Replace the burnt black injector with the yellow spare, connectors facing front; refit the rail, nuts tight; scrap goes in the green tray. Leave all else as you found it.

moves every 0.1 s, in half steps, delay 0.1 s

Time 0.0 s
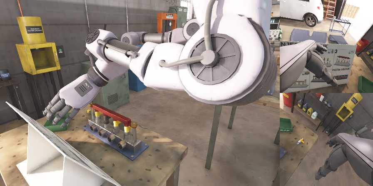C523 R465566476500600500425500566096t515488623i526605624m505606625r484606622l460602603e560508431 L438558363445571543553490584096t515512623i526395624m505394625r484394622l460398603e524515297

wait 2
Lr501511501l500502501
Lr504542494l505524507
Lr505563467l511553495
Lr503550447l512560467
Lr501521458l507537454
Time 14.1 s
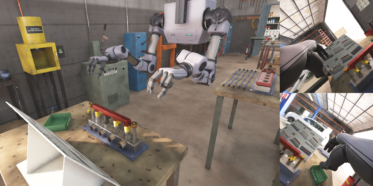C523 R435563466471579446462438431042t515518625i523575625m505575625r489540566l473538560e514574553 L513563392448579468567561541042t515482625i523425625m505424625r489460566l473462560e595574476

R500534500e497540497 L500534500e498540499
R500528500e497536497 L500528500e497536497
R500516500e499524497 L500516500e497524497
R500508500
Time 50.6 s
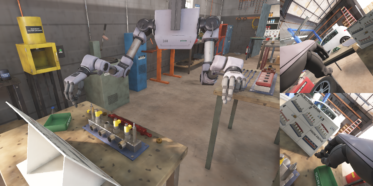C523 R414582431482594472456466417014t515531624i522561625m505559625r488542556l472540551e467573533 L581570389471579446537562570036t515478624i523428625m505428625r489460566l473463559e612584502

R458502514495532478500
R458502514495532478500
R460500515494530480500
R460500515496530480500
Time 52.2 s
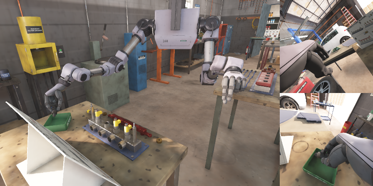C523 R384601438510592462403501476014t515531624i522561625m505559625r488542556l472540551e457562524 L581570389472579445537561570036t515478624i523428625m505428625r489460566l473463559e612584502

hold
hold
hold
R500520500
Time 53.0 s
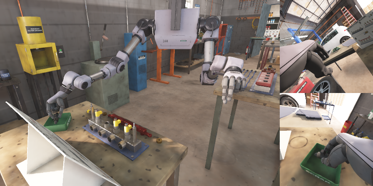C523 R383612438509592462403500476014t515531624i522561625m505559625r488542556l472540551e459562522 L581570389471579446537561570036t515478624i523428625m505428625r489460566l473463559e612584502

R500534500t501515495i499491497m500492496r500501500l500501500
R500520500t500505499i500497499m500497499l500501500
Rt500499500i500501500m500501500r500499500l500499500
R498498499r500499500l500499500
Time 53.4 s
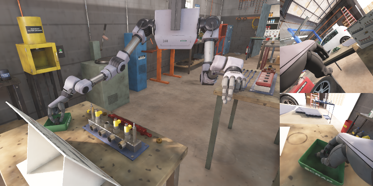C523 R383617438509592462403500476015t515530624i522562625m505559626r488543556l472540551e460561519 L581570389471579446537562570036t515478624i523428625m505428625r489460566l473463559e612584502

Ri500501500m500501500
Rt500500499i500501500m500501500
Rt500498500i500503500m500503500
Rt500493500i501506500m500509499r500499503l500499502
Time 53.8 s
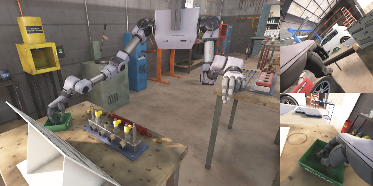C523 R383617438509592462403500476018t515529624i522564625m505562626r488542556l472539551e460561519 L581570389471579446537562570036t515478624i523428625m505428625r489460566l473463559e612584502

Ri501506500m500509499r500499505l500499504
R500486500t500496500m500506500r500500507l501498505
R500462500t500501500i500501500m500501500r500499506l500499505
R504434506500498500500t500498500i500503500m500503500r500499505l500500504
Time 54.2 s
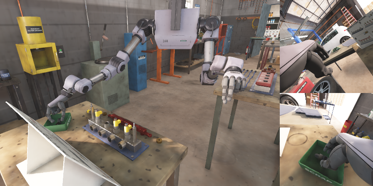C523 R383615438509592462403500476032t515523624i523570625m505570625r489541562l473537555e460561520 L581570389471579446537562570036t515478624i523428625m505428625r489460566l473463559e612584502

R510416511502494501500t500494500i501506500m500506500l500500503
R527418528504484502500t500491500i501509500m500509500l500500502
R549432547507474503500t500491500i501509500m500508500
R565448563509466504500
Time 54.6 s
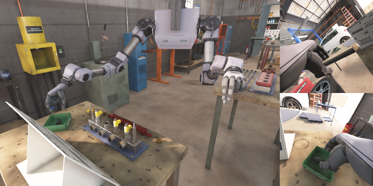C523 R387599442510593464405498469045t515517624i523577625m505578625r489540566l473537559e457564528 L581569389471579446537562570036t515478624i523428625m505428625r489460566l473463559e612584502

R571460566512464503500
R571462566512462503500m500501500
R571462566510462502500
R572462569510462502500
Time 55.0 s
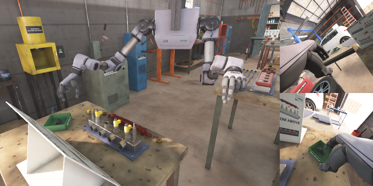C523 R402590456513596474415498447054t515512624i524581625m505581625r489540566l473537559e451567551 L581569389471579446537562570036t515478624i523428625m505428625r489460566l473463559e612584502

R568464567510464502500
R558470556510468502500
R549476542508474502500
R530486525504484500500
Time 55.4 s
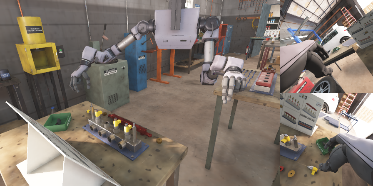C523 R415583469515598484430499428054t515512624i524581625m505581625r489540566l473537559e439553574 L581570389471579446537561570036t515478624i523428625m505428625r489460566l473463559e612584502

R513494510
hold
hold
R500504500
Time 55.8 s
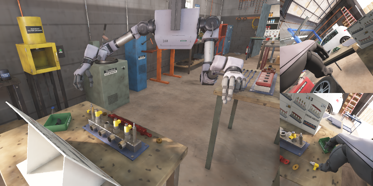C523 R418582471515598486434500425054t515512624i524581625m505581625r489540566l473537559e434542579 L581569389471579446537562570036t515478624i523428625m505428625r489460566l473463559e612584502

R500518500
R500538500500498500500
R503560499
R501574498500498500500
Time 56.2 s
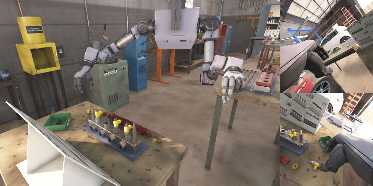C523 R418587471516598487435500424054t515512624i524581625m505581625r489540566l473537559e437547578 L581570389471579445537562570036t515478624i523428625m505428625r489460566l473463559e612584502

R500580500500498500500
R500578500
R502562501
R503546499500498500500
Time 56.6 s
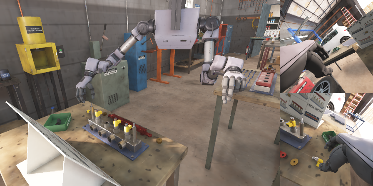C523 R418603471516598487435500424054t515512624i524581625m505581625r489540566l473537559e447562576 L581570389472579446537561570036t515478624i523428625m505428625r489460566l473463559e612584502

R500522500
R498508499
hold
hold
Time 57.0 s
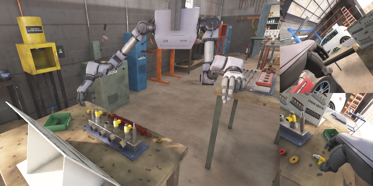C523 R418608471516598487436500423054t515512624i524581625m505581625r489540566l473537559e451566575 L581570389471579446537562570036t515478624i523428625m505428625r489460566l473463559e612584502

R500516500500502500500
R499534502
R499546502500502500500
R500546500t500502500i500498500m500498500
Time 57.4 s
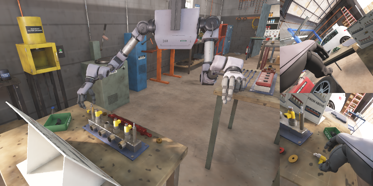C523 R418612471516598487436500424054t515512624i524581625m505581625r489540566l473537559e453568574 L581570389471579445537562570036t515478624i523428625m505428625r489460566l473463559e612584502

R500544500500502500500t500506500i500495500m500495500
R500538500
R500524500499502502500i500495500m500495500
Rt500504500i500495500m500495500
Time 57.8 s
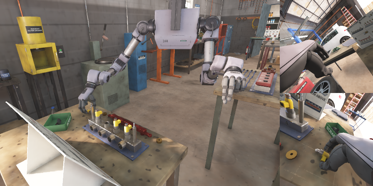C523 R418621471516598487435501424044t515517624i523577625m505577625r489540566l473537559e458572572 L581570389472579445537562570036t515478624i523428625m505428625r489460566l473463559e612584502

Ri500495500m500495500
Rt500504500i500495500m500495500
Rt500504500i500495500m500495500
Rt500504500i500495500m500495500
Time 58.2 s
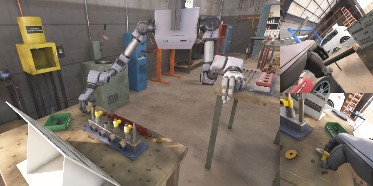C523 R418621471515598486434500425035t515521624i523571625m505571625r489540566l473537559e459573572 L581570389471579446537562570036t515478624i523428625m505428625r489460566l473463559e612584502

Rt500501500i500499500m500499500
Rt501508498i500497499m500497498r500501499l500500499
Rt501516496i500494498m500494497r500500497l500500497
Rt502520495i499491498m500491497
Rr500500497l500500497
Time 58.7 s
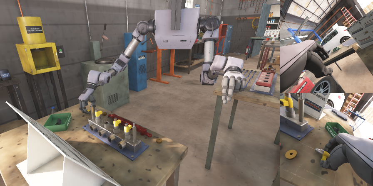C523 R418621471515598486434500425032t515523624i522569625m505569625r489540564l473537558e459573572 L581570389471579446537562570036t515478624i523428625m505428625r489460566l473463559e612584502

Ri499490498m500490497r500500497l500500498
R500496500l500500498
R500476500t501519496r500500497l500500498
R500454500499498502500
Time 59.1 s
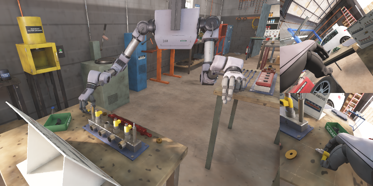C523 R418621471515598486434500425030t515523624i522569625m505569625r489540561l473537555e459573572 L581570389471579446537562570036t515478624i523428625m505428625r489460566l473463559e612584502

R503438499499492511500r500501497l500501498
R507434499500486520500
R514438498499482526500
R515442496499480530500t502519495r500501499l500501499
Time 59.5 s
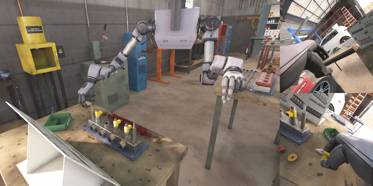C523 R418610471509599486438495421030t514523624i522569625m505569625r488541557l473538553e454569575 L581570389471579446537562570036t515478624i523428625m505428625r489460566l473463559e612584502

R518448495498478532500
R519452493497478530500
R521454492496478531500r500502499l500501499
R525460489498478532500
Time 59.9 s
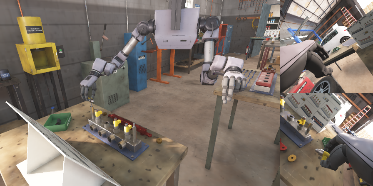C523 R421598470489598485454481413030t514523624i522569625m505569625r488542556l472539552e454568578 L581570389471579446537562570036t515478624i523428625m505428625r489460566l473463559e612584502

R533466487498478532500
R537468482498478532500
R540474481497478530500
R543480478497478530500
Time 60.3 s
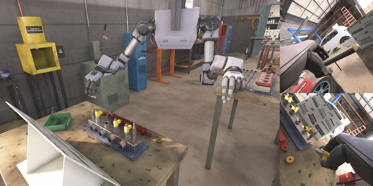C523 R427590467468593480474471408030t514523624i522569625m505569625r488543556l472540551e461573577 L581570389471579446537562570036t515478624i523428625m505428625r489460566l473463559e612584502

R547482475498478532500
R548484474498478532500
R546486473498478532500
R544490472498478532500
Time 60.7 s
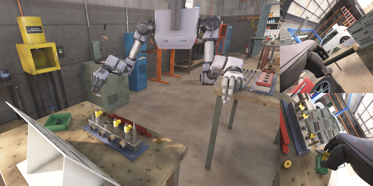C523 R436586462452583472496467406030t514523624i522569625m505569625r488543556l472540551e475582571 L581569389472579445537562570036t515478624i523428625m505428625r489460566l473463559e612584502

R542492471496478531500
R541496468496478531500
R538500469499478530500
R538504467499478530500
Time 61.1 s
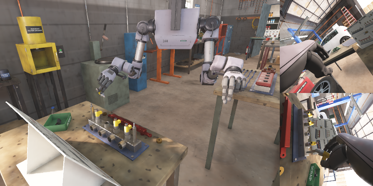C523 R444584455439570462519467408030t514523624i522569625m505569625r488543556l472540551e492588566 L581570389472579445537562570036t515478624i523428625m505428625r489460566l473463559e612584502

R536506466498478532500
R535510463498478532500t503519495
R531512462496478531500
R529514461496476531500
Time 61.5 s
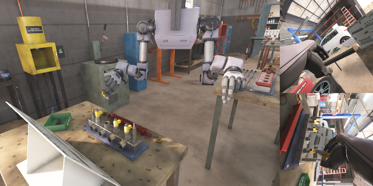C523 R452584448431554451541473413030t515523624i522569625m505569625r488543556l472540551e504590561 L581570389472579445537561570036t515478624i523428625m505428625r489460566l473463559e612584502

R529518461498476532500
R527518460498478532500
R528518458498478532500
R526518459497478530500
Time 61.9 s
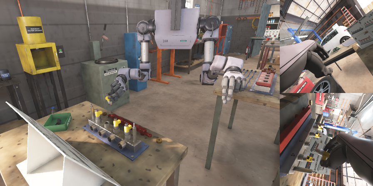C523 R458587439430536439560484421030t515523624i522569625m505569625r488543556l472540551e510590557 L581570389472579445537561570036t515478624i523428625m505428625r489460566l473463559e612584502

R521522455497478530500
R511524452498480528500
R490524449500486520500
R473526450500492509500
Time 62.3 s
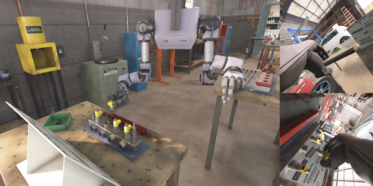C523 R462591429433520428573497431030t515523624i522569625m505569625r488543556l472540551e510589552 L581570389472579445537561570036t515478624i523428625m505428625r489460566l473463559e612584502

R465524453
R469520463
R482512481
hold
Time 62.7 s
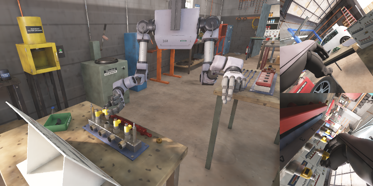C523 R456596419435517426575500434030t516523624i522569625m505569625r488543556l472540551e502588544 L581569389471579445537562570036t515478624i523428625m505428625r489460566l473463559e612584502

hold
R500500500
hold
R500504500502500501500
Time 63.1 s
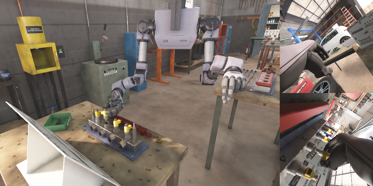C523 R456597418435518426575500434030t516523624i522569625m505569625r488543556l472540551e501588543 L581570389471579446537562570036t515478624i523428625m505428625r489460566l473463559e612584502

R500510500
R502512501502500501500
R500512500502500501500
R500512500
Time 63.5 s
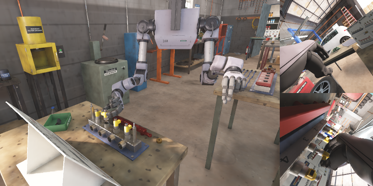C523 R456598418435518426575501434030t515523624i522569625m505569625r488543556l472540551e501588543 L581570389471579446537562570036t515478624i523428625m505428625r489460566l473463559e612584502

R500512500
R500510500
R500512500
R500512500t501519495m500491497
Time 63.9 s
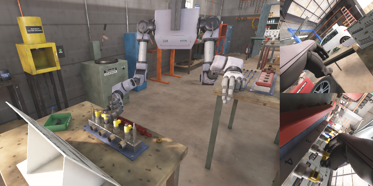C523 R456601418435518426575501434030t516523624i522569625m505569625r488543556l472540551e501588543 L581570389471579446537562570036t515478624i523428625m505428625r489460566l473463559e612584502

R500512500
R500510500
hold
hold
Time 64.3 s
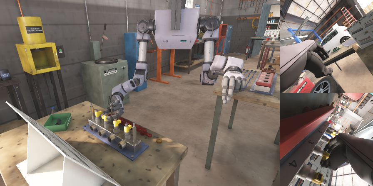C523 R456603418435518426575501434030t515523624i522569625m505569625r488543556l472540551e501588543 L581570389471579446537562570036t515478624i523428625m505428625r489460566l473463559e612584502

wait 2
Rt501512497i500493498m500494498
R500500500t500503500i500498500m500498500
R500498500t500499500i500501500m500501500
R500498500503500499500
R500496500507500494500i500501500m500501500
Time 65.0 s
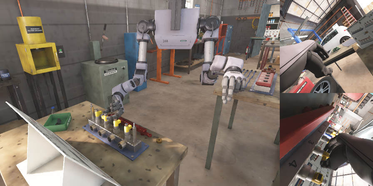C523 R456603418435518426575501434033t515522624i523570626m505570626r488543556l472540551e501588543 L581570389471579446537562570036t515478624i523428625m505428625r489460566l473463559e612584502

R498496499512498488500t500499500i500501500m500501500
R498494499518498484500t500497500i500504500m500504500
R496494498524498481500t500492500i501508500m500507500r500498504l500499503
R497494497526496477500t500494500r500499505l501498505
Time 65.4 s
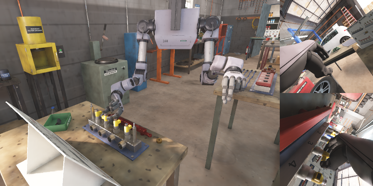C523 R456603418438529428576501435036t515520624i523572626m505572625r488543556l472540551e500587541 L581570389471579446537562570036t515478624i523428625m505428625r489460566l473463559e612584502

R497494497526496477500t500497500i500504500m500504500r500499505l501498506
R496494498526498477500r500499505l500499505
R495494496526498477500r500499504
R495494496528496478500r500498504l500500502
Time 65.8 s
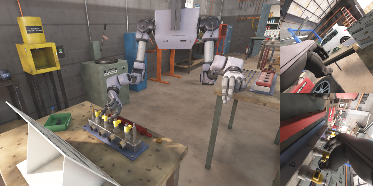C523 R455603418446552434578501437048t515515624i523579626m505578626r488542562l473538557e495585536 L581570389471579445537562570036t515478624i523428625m505428625r489460566l473463559e612584502

R495494496529496476500
R495496496528496478500
R497496497528496478500r500500501
R497496497528496478500
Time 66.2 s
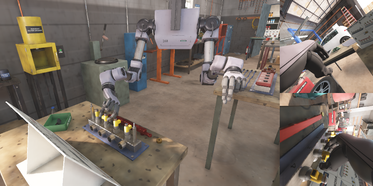C523 R455602417458572446579501439048t515515624i523579626m505578626r489540566l473538559e488580528 L581570389471579445537562570036t515478624i523428625m505428625r489460566l473463559e612584502

R495496496528496478500
R495496496527496480500
R495496496526496481500t500502500i500498500m500498500
R497496497523496484500t500505500i499494500m500495500
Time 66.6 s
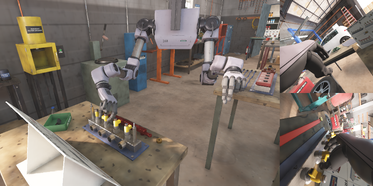C523 R455602417472588461581500441048t515515624i523579626m505578626r489540566l473538559e482573518 L581570389471579445537562570036t515478624i523428625m505428625r489460566l473463559e612584502

R499498497517496486500t500505500m500495500
R498498499510498493500t500505500i499494500m500495500
Rt500504500i499494500m500495500
R500500500t500504500i499494500m500495500
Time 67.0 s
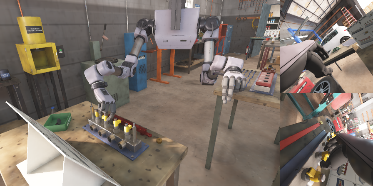C523 R455602417481594472583500444038t515520624i523572626m505573626r489540566l473538559e479568512 L581569389471579445537562570036t515478624i523428625m505428625r489460566l473463559e612584502

Rt500504500i499494500m500495500
Rt500499500i500499500m500494500
Rm500494500
Rt500505499i500495499m500499499
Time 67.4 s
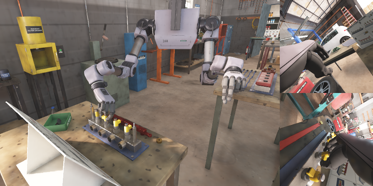C523 R455602417481594472582500443031t515522625i522568626m505567626r489540566l473538559e479567512 L581570389471579446537562570036t515478624i523428625m505428625r489460566l473463559e612584502

Rt501511498i499493498m500499498r500500498l500500499
Rt501512498r500500497l500500497
Rt501510498m500497499r500500497
R500500500500502500500r500500497l500500498
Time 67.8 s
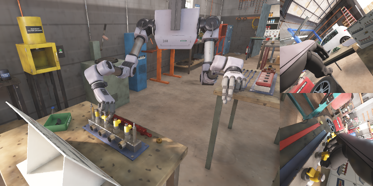C523 R455602417481594472582500443029t515523624i522567626m505567625r489540564l473538558e479568512 L581570389471579446537562570036t515478624i523428625m505428625r489460566l473463559e612584502

R500500500500510500500m500496499r500500497l500500498
R503500499500518500500i499493499r500500497l500500498
R504500500500528500500r500500497l500500498
R504500500500534500500t501510498r500501497l500501498
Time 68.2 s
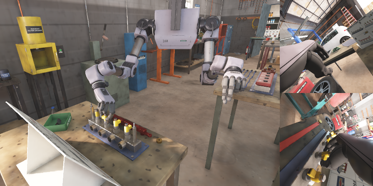C523 R455602417479594474578500438029t515523624i522568626m505567625r489540561l473538555e480569512 L581570389471579446537562570036t515478624i523428625m505428625r489460566l473463559e612584502

R504500500500536500500r500501497l500501498
R503500499500538500500t501511498i499492498l500501498
R503500499499538502500r500501498l500501498
R504500500499538502500m500496499
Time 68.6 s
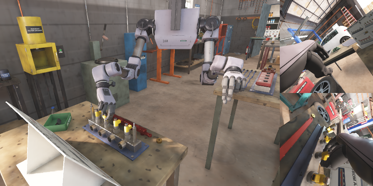C523 R455602417473594480560500420029t515523624i522567626m505567625r488541557l473539553e486573515 L581570389471579446537561570036t515478624i523428625m505428625r489460566l473463559e612584502

R504500500499538502500t501512498r500502499l500501499
R503500497500538500500
R503500497500538500500m500495498
R503500499500538500500
